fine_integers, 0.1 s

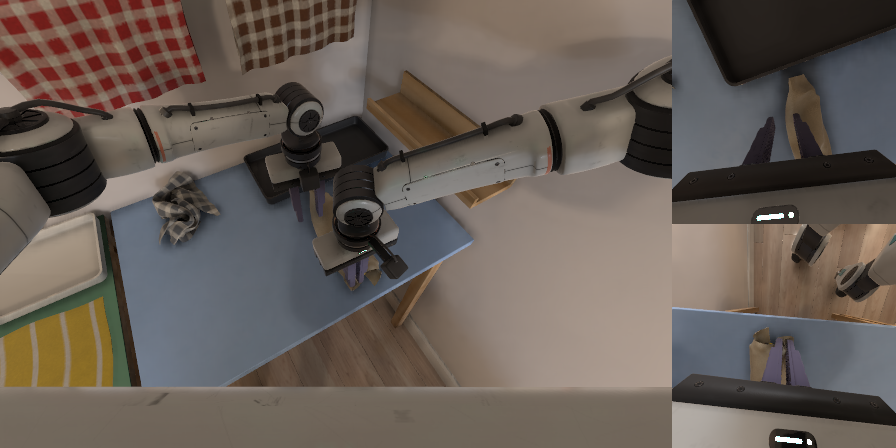R 384 -36 23, 2 -4 -100, -44 90 -4, 7. L 532 59 39, 0 1 -100, 33 -94 -1, 35. Base. Head 0 56. Camera 141 0 570, 56 0 -83, 0 -100 0
38403,-3642,2335,-7008,30521,-618,733,53209,5909,3922,-30903,-5266,32,3454,0,0,0,4,9758

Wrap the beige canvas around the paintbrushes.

38403,-3641,2334,-7007,30522,-620,568,53209,5910,3423,-30905,-5259,28,3454,-21,0,-2,4,9758
